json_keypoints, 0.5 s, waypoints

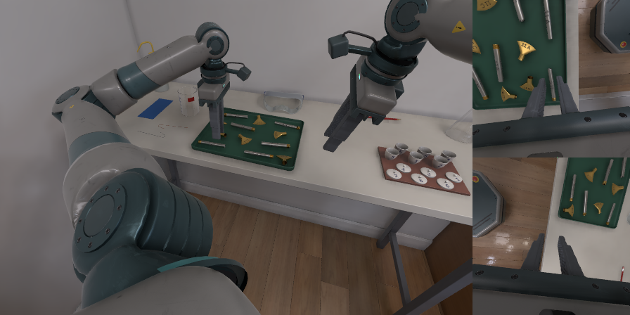R 465 346 171, 0 28 -96, 69 70 20, 30. L 318 632 62, 0 0 -100, -67 -74 0, 24. Camera 93 79 471, 35 67 -65, 89 -46 0
{"right": {"points": [465.4, 312.2, 286.1, 448.0, 328.7, 165.9, 482.1, 363.4, 176.1]}, "left": {"points": [317.8, 632.4, 182.3, 303.5, 616.3, 62.3, 332.8, 648.7, 62.4]}}

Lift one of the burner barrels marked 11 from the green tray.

{"right": {"points": [465.4, 312.3, 286.1, 448.1, 328.8, 165.9, 482.1, 363.5, 176.0]}, "left": {"points": [317.6, 635.3, 137.5, 302.7, 619.2, 17.6, 332.2, 651.3, 17.5]}}
